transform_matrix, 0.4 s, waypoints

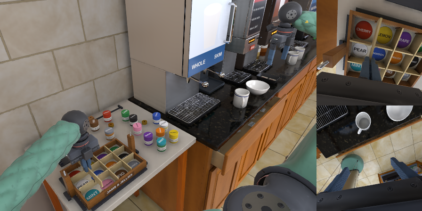R 509 -538 329, 0 0 -100, 0 -100 0, 110. L 645 394 78, 0 0 -100, 18 -98 0, 3. Base. Camera 6 503 717, 70 -48 -53, -58 -82 -2
right matrix: 1.000 0.000 -0.003 0.509 0.000 -1.000 0.001 -0.538 -0.003 -0.001 -1.000 0.329; gripper: 0.110
left matrix: 0.984 0.179 0.002 0.645 0.179 -0.984 -0.003 0.394 0.001 0.003 -1.000 0.078; gripper: 0.003
base: 0.000 0.000 0.000

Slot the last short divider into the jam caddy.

right matrix: 1.000 0.000 -0.001 0.508 0.000 -1.000 0.000 -0.538 -0.001 0.000 -1.000 0.329
left matrix: 0.983 0.179 -0.037 0.644 0.179 -0.984 -0.003 0.394 -0.037 -0.004 -0.999 0.068; gripper: 0.000
base: 0.000 -0.001 -0.001
